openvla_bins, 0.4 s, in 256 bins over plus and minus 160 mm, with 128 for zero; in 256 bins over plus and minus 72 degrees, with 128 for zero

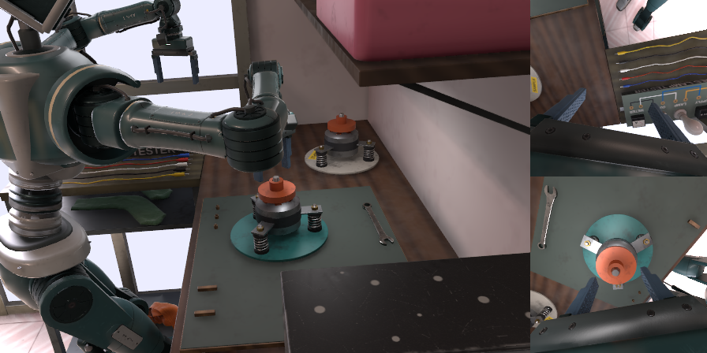R 16 -17 1110, 7 90 44, -72 35 -60, 75. L -258 -288 1486, 7 90 44, -93 -10 35, 110. Base. Camera 1455, -6 -90 -44

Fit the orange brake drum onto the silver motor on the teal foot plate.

96 104 115 128 129 129 255 128 128 128 128 128 128 255 128 128 128
